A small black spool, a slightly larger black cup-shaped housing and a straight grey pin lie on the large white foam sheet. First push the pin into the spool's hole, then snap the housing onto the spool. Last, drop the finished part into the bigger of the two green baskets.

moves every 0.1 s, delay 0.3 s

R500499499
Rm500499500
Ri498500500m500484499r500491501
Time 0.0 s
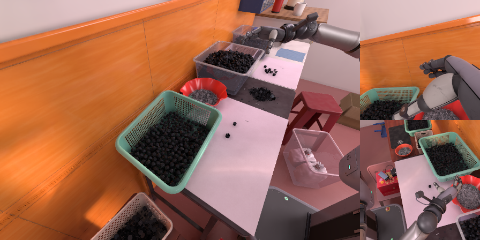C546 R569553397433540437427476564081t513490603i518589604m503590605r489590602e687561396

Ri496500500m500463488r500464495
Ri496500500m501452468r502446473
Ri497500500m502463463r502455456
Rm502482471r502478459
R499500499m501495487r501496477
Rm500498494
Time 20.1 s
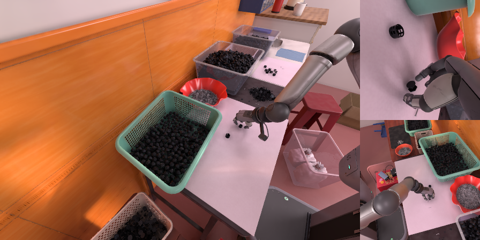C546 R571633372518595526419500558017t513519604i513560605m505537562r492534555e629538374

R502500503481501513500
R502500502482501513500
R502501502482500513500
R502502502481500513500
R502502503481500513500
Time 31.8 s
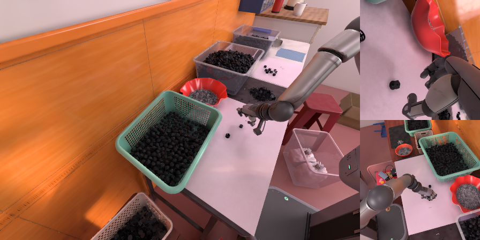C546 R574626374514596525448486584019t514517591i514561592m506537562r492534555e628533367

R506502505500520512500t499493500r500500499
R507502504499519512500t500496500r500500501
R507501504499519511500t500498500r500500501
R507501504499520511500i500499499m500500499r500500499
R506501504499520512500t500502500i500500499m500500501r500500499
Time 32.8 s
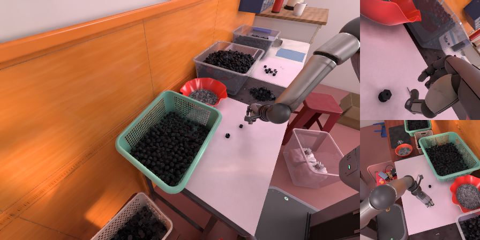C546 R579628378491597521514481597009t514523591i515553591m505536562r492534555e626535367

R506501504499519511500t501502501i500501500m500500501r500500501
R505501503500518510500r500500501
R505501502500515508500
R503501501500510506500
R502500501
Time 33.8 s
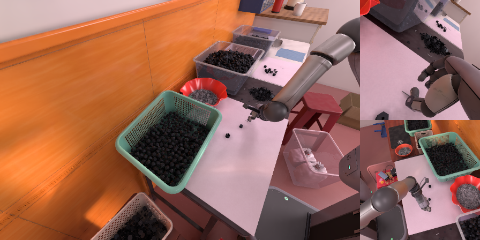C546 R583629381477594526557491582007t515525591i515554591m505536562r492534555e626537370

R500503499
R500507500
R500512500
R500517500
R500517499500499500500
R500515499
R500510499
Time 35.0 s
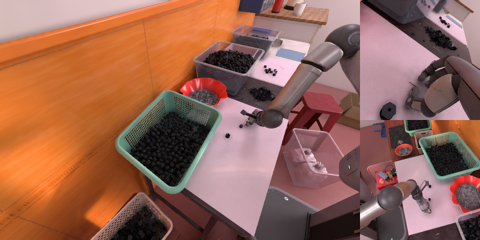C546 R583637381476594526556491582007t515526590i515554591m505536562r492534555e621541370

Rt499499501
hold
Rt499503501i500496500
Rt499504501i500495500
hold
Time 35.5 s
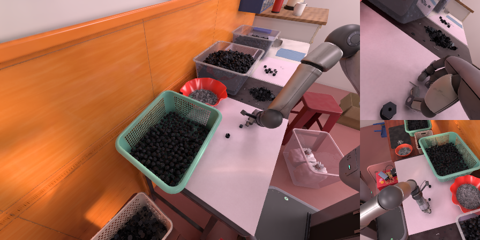C546 R583637381476594526556491582007t515526590i515554591m505536562r492534555e621541370

Ri501495500
Rt500502500i501495500
Ri501495500
Rt499503500i500495499
Rt499503501i500496500
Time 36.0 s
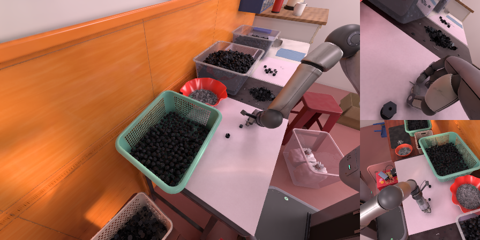C546 R582637381476594526556491582001t515529590i515548592m505536562r492534555e621541370

Rt499503501
Rt499504500i500499500
hold
Rt499504500
Rt500500499i501497498
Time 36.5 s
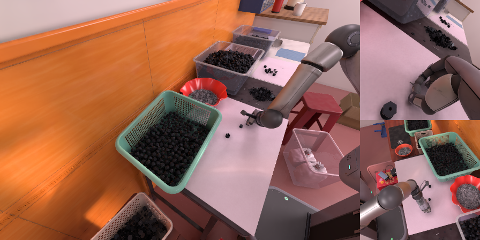C546 R582637381476594526556491582000t515532591i516543592m505536562r492534555e621541370

Rt500502498i501495497m500500498r500500498
Rm500500497
Rr500500497
Rm500500497
R500499500m500500497r500500498
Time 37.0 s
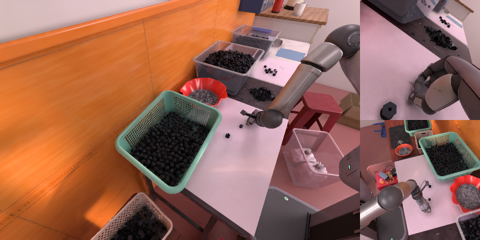C546 R583637381476594526556491582000t515533590i516543592m505536561r492534554e621541370

R500497500
R500494500m500500497r500500498
R500491499i500497498
R500490499t500502500i500498499r500501499
R500490499m500500501
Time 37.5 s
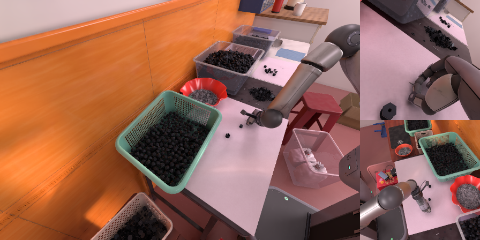C546 R583637381476594526556491582000t515533590i516542592m505536557r492534551e622541370

R500492499
R500494499t500502499
hold
R500498500
hold
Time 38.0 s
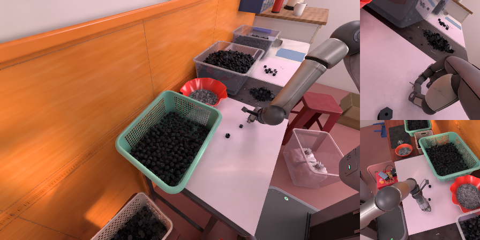C546 R583633381476594526556491582000t515533590i516542592m505536556r492535550e624539370

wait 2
Rt501504498i501496497
Rt501505497i501495497m500501498r500501499
Rr500501498
Rm500500498
Rm500501498r500501498
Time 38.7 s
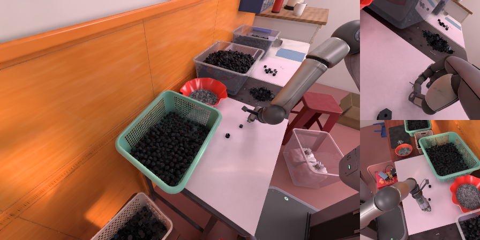C546 R583632381476594526556491582000t515533590i516542592m505536556r492535550e624538370

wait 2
R500499499500498499500
R500499498501495498500
R499498498501490495500
R498497498501485493500
R498497498502482492500
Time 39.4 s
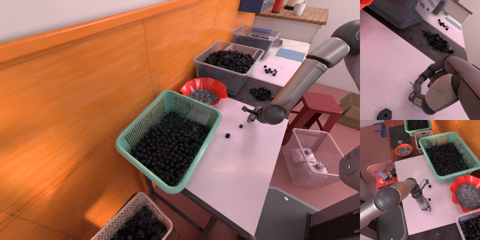C546 R583632381476594526555491583000t515533590i516542592m505538553r492536547e624538370

R498497499502481491500
R497497498502480491500
R497497498502480491500
R497497498502480491500
R497497498502480491500
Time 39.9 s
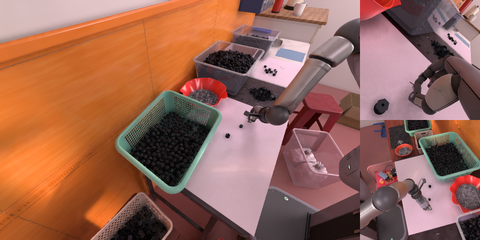C546 R582632381481595523535485593000t515533590i516542592m505538553r492536547e625537369

R496497498502480491500
R496497498502480491500
R496496498502480491500
R496497498502480491500
R496497498502480491500
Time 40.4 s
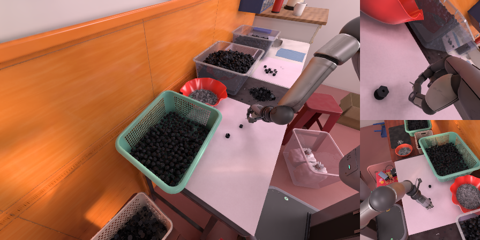C546 R581631380488597521501479598000t515533590i516542592m505538553r492536547e628535368

R495497498502480491500
R495498497502480491500
R495499496502480491500
R495500496502480491500
R495500496502480491500
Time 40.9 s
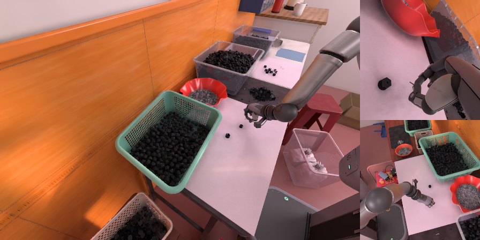C546 R579629379496598521468479592000t515533590i516542592m505538553r492536547e631532368

R494501496502480491500
R494501496502480491500
R493501496502480491500
R494501496502480491500
R493501496502480491500
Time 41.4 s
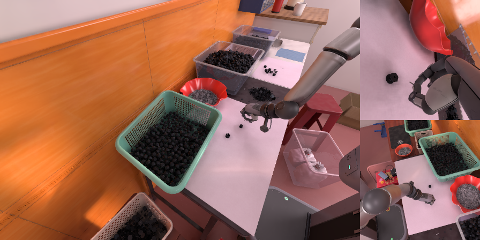C546 R577630378503597523438483577000t515533590i516542592m505538553r492536547e633531368

R494501495502480491500
R494501495502481491500e502499501
R494501495502482492500
R495500496501486494500
R497500497501490495500
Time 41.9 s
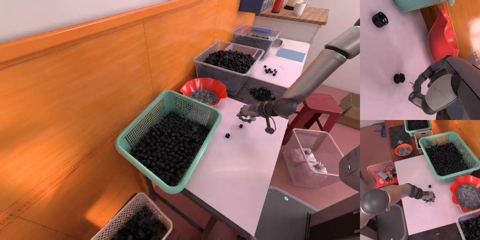C546 R574630377508596528417491555000t515533590i516542592m505538553r492536547e634530368

hold
R499500499
hold
hold
hold
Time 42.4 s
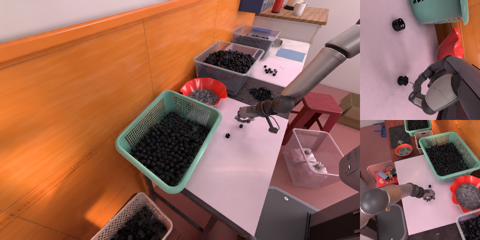C546 R572631375512594532406500534000t515533590i516542592m505538553r492536547e634530367

R500499499502500499500
R500499498505500498500
R499499497511500496500
R499499496515499494500
R498500496518499493500
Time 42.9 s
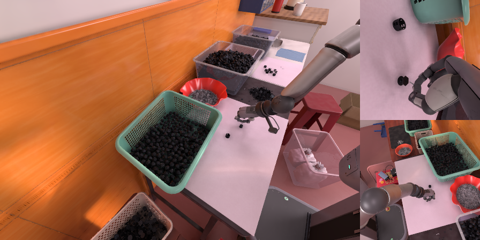C546 R572631376513593533406500534000t515533590i516542592m505538553r492536547e634530367

R498500496520500492500
R498500496520500492500
R499500496520500491500
R499500496520499492500e477513477
R498501496521499492500e478517486
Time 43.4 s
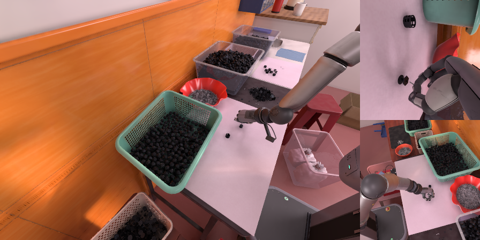C546 R572630375521581555406502534000t515533590i516542592m505538553r492536547e625530356

R498502496520499492500e479520493
R499501497518500492500e480520495
R499501497514500494500e484516497
R499500498510500496500e489512499
R500500498506500498500
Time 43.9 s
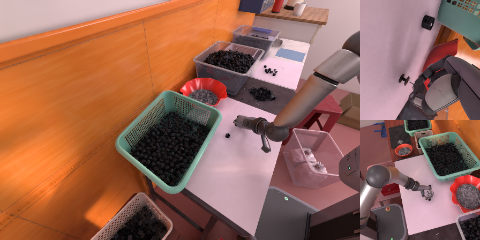C546 R571630374530556577406504534000t515533590i516542592m505538553r492536547e614536346

hold
hold
R500500500
hold
hold
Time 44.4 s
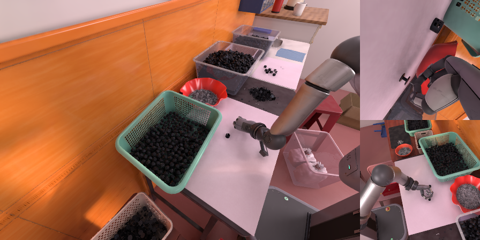C546 R571630374533545583406504535000t515533590i516542592m505538553r492536547e609541345

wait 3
R500500500
hold
hold
R501500500e500501505
Re500503509
R501501499e500504512
R501502499e499505511
Re499505511
R500501500
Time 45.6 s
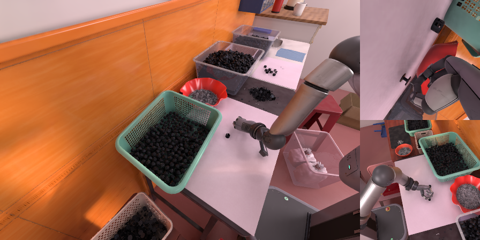C546 R571630374533545583406504534000t515533590i516542592m505538553r492536547e609541346

Rt501507496r500500499e500503507
Rt502508495i501493496
Rt502509495i502492495
Rt502510494i501491494
Rt502508495i500492495
